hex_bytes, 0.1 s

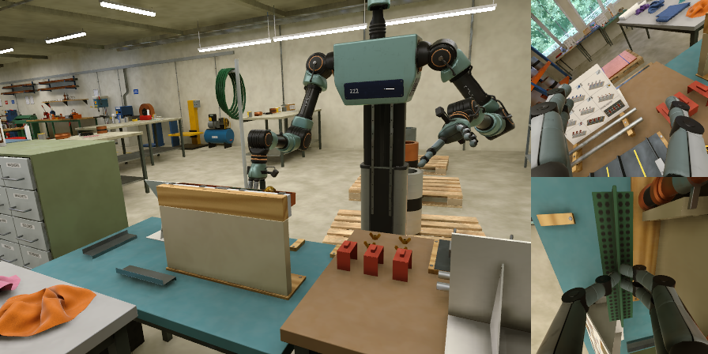R -57 394 1259, -12 99 -13, -49 -17 -85, 0, tips 0 -8 144, 12 7 146, -12 7 146. L 474 188 951, -57 39 -73, -52 52 68, 126, tips 0 75 145, 12 -74 147, -12 -74 147. Base. Camera 614, -1 23 97, 100 6 0

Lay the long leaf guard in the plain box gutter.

7A984E6CC7DF7E67CBFFF800800800800800800800800800800800800800800800000800800800800800800800800800800800800
